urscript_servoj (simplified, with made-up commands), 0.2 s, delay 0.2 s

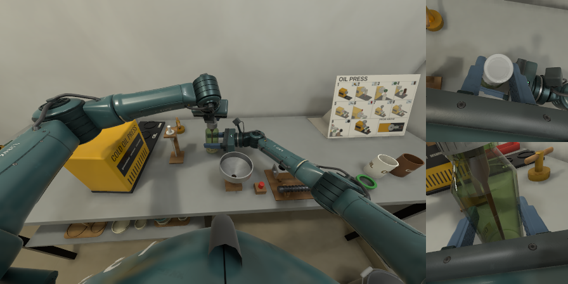R joints 54 14 -62 51 -43 51 -94, 585 53 61, 11 98 -18, 99 -11 0, 57. L joints 86 21 -83 95 -131 83 73, 582 35 185, 64 -2 -76, -3 -100 0, 35. Torso joints 376. Base. Head 3 43. Camera 112 4 489, 73 4 -68, 6 -100 0
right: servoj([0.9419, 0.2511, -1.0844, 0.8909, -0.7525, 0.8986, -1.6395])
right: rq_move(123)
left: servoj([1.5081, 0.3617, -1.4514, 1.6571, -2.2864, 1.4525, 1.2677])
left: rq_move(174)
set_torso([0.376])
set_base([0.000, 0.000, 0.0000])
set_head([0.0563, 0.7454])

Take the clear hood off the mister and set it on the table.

right: servoj([0.9335, 0.2319, -1.0769, 0.8447, -0.7479, 0.9181, -1.6710])
right: rq_move(146)
left: servoj([1.5617, 0.3560, -1.4081, 1.6462, -2.2245, 1.4994, 1.2320])
left: rq_move(255)
set_base([0.000, 0.000, 0.0001])
